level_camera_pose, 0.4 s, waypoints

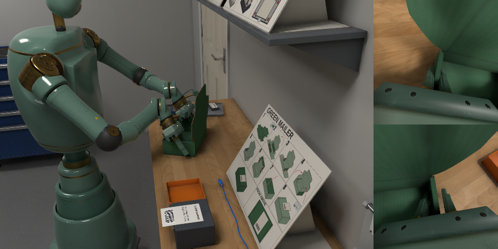R -38 707 1206, 50 80 -33, -22 -25 -94, 29. L 15 703 1415, 56 82 -15, -26 -1 -97, 9. Base. Camera 735, -2 44 90, 100 5 0
R491677551550580467478475406029 L504676604556582485474499403009 B500500500

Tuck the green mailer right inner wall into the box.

R491681551551579465477474406028 L504676604556582485475500403000
